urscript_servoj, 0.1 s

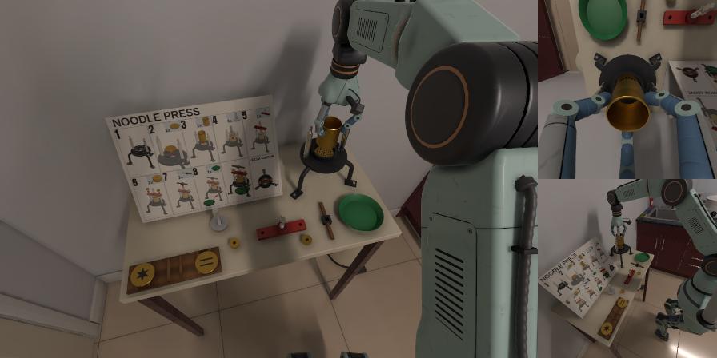R joints -5 31 66 -1 75 -69, 579 47 215, 0 0 -100, 28 96 0, 51, tips 0 -33 146, 30 18 146, -29 16 146. Torso joints 260. Base. Camera 50 210 653, 62 0 -78, 0 -100 0
servoj([-0.0836, 0.5379, 1.1460, -0.0148, 1.3113, -1.2055])
rq_move(163)
set_thumb([0.000, -0.033, 0.146])
set_index([0.030, 0.018, 0.146])
set_middle([-0.029, 0.016, 0.146])
set_torso([0.260])
set_base([0.000, 0.000, 0.0000])

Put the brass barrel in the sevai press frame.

servoj([-0.0858, 0.5365, 1.1547, -0.0166, 1.2985, -1.2022])
rq_move(190)
set_thumb([0.000, -0.016, 0.141])
set_index([0.008, 0.005, 0.137])
set_middle([-0.008, 0.005, 0.137])
